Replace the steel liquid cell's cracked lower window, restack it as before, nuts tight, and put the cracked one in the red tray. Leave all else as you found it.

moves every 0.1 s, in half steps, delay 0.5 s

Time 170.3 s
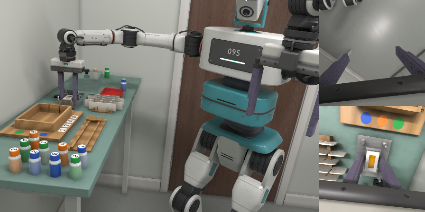C520 R411605542500600500400500505044e469539590 L574558401500600500574500432128e647493421

R502470502
R498468504500500500512
R490464519
R483462541
R472472572
R464488595
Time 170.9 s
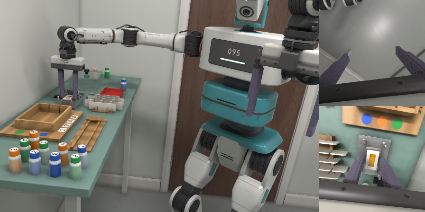C520 R411602542500600500400500505044e469538590 L574558401500600500574500432128e647493421

R462500599
R465506591
R472528576
R477550556
R487554535
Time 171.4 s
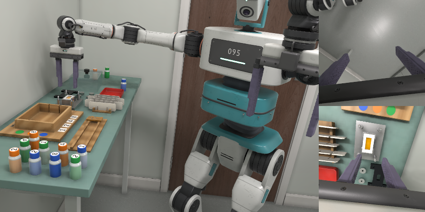C520 R408593551500600500400500505056e470536592 L574558401500600500574500432128e647493421

R495544514
R498524504
hold
hold
hold
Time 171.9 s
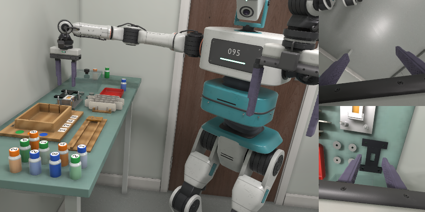C520 R399599574500600500400500505056e471537595 L574558401500600500574500432128e647493421

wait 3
R500518500
R500534500
R500530500
R500518500500500500460
R500508500500500500460
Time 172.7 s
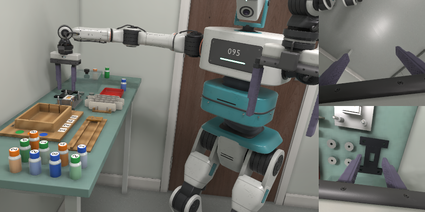C520 R398605576500600500400500505056e471539595 L574558401500600500574500432128e647493421

R500502500500500500460
R500500500500500500460
R500500500500500500490
R500500500500500500490
R500500500500500500490
